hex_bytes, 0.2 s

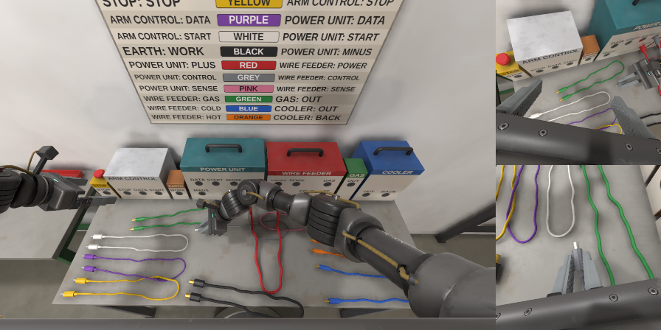R -164 772 317, -61 79 -6, -13 -2 99, 15. L -416 506 314, 28 82 50, 88 0 -48, 110. Base. Head 0 51. Camera 820, 0 78 62, 100 0 0

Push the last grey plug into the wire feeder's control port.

8097FA7E27F37FD80FFF3800800800800800800000800800800800800
